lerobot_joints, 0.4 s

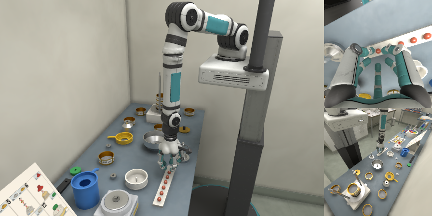R joints -62 69 111 8 0 30, 240 341 61, 0 0 -100, 92 40 0, 37, tips 0 -27 147, 26 -8 147, 16 22 147, -16 21 147, -25 -9 147. Torso joints 918. Base. Camera -49 1170 749, 34 -85 -41, -93 -38 1
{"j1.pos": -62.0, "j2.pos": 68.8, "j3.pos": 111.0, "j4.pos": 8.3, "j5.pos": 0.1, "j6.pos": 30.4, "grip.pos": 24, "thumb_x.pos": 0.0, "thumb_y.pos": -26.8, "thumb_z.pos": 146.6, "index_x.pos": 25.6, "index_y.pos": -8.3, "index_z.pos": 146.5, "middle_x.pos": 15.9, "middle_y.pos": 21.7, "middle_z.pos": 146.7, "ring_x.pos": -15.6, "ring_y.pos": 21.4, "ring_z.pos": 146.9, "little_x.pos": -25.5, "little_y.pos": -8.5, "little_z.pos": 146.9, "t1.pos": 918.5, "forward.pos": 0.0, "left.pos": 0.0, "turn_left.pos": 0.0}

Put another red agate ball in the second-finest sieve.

{"j1.pos": -61.9, "j2.pos": 73.6, "j3.pos": 107.0, "j4.pos": 7.9, "j5.pos": -0.7, "j6.pos": 30.8, "grip.pos": 14, "thumb_x.pos": 0.0, "thumb_y.pos": -18.5, "thumb_z.pos": 146.6, "index_x.pos": 17.8, "index_y.pos": -5.6, "index_z.pos": 146.6, "middle_x.pos": 11.0, "middle_y.pos": 15.2, "middle_z.pos": 146.8, "ring_x.pos": -10.7, "ring_y.pos": 13.8, "ring_z.pos": 146.9, "little_x.pos": -17.4, "little_y.pos": -5.3, "little_z.pos": 146.9, "t1.pos": 918.5, "forward.pos": 0.0, "left.pos": 0.0, "turn_left.pos": 0.0}
